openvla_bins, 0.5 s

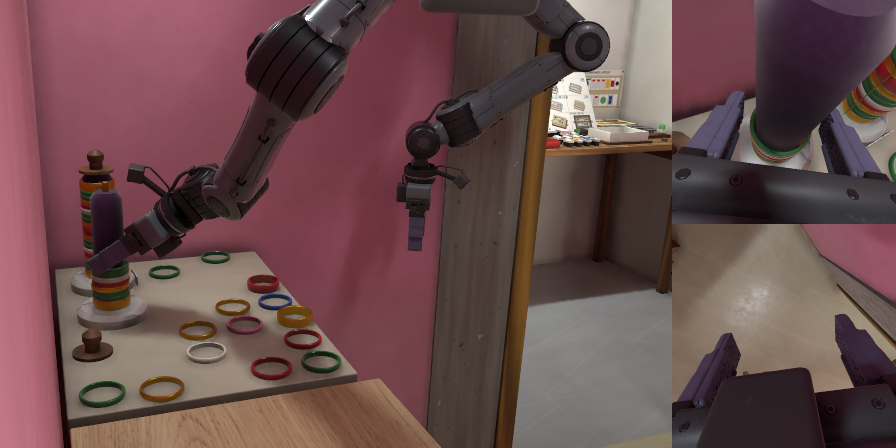R 170 28 1589, -3 96 29, 16 -28 95, 94. L -366 52 1218, -83 49 28, 15 -28 95, 72. Base. Camera 519, 3 -96 -29

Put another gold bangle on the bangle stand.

128 128 128 128 128 128 255 171 146 121 128 132 129 196 128 128 128
